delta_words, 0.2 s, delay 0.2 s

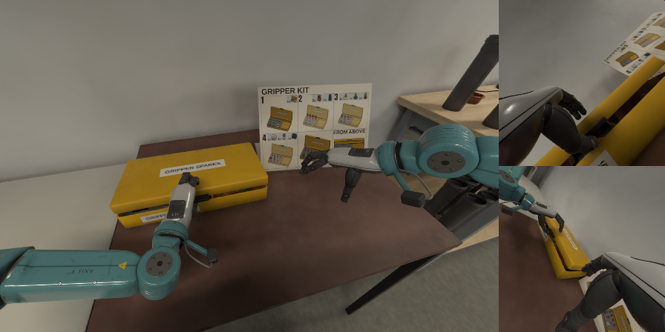R 184 344 327, -21 96 16, -77 -26 59, 96, tips 15 -12 123, 21 105 125, 4 106 125. L -151 403 344, -4 64 77, 2 77 -64, 45, tips 15 -17 124, 21 -77 125, 4 -77 125. Base. Head -14 41. Camera 496, 0 66 75, 100 0 0

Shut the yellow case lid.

R right 0t500500500i500501500m500500500 L right 1 down 9 tipaway 1 close 2t499498500i499500500m500500500 B500500500 E499500
